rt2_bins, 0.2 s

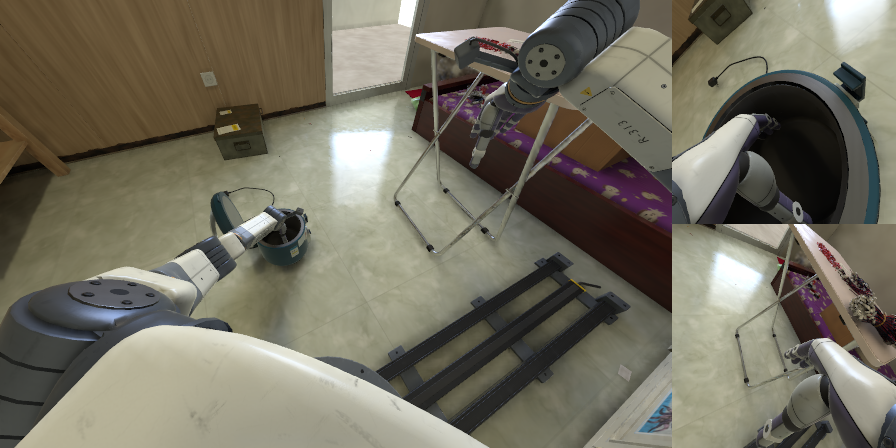R 621 -65 671, 0 0 -100, 100 0 0, 96, tips 15 -12 123, 21 106 124, 4 106 125, -13 107 122, -28 104 102. L 570 488 114, -9 -15 -98, -65 -74 17, 96, tips 14 19 119, 21 -115 119, 4 -116 120, -12 -115 117, -28 -113 96. Base. Camera 120 31 928, 58 26 -77, 41 -91 0

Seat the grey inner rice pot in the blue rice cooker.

0 128 128 128 128 128 128 0 128 128 128 128 128 128 128 128 128 128 128 128 128 128 128 128 128 128 128 128 128 0 128 126 129 128 128 128 128 130 129 128 128 128 128 129 128 128 128 128
